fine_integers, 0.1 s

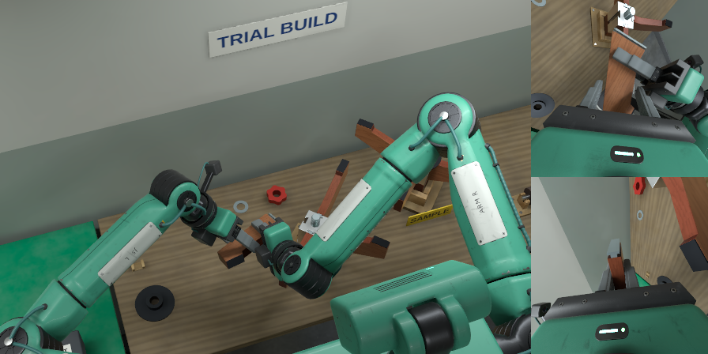R 532 53 1037, 85 14 -50, -49 -8 -87, 18. L 505 104 1062, -17 -53 -83, -73 -50 46, 62. Base. Camera -244 327 2368, 55 -20 -81, -32 -95 2
53241,5348,103701,-16871,14267,-8227,1779,50460,10382,106197,23078,-10984,1078,6222,0,0,0

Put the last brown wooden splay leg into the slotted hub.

53246,5348,103718,-16815,14320,-8207,0,50770,11304,107568,23076,-11011,1099,6223,-4,-18,1
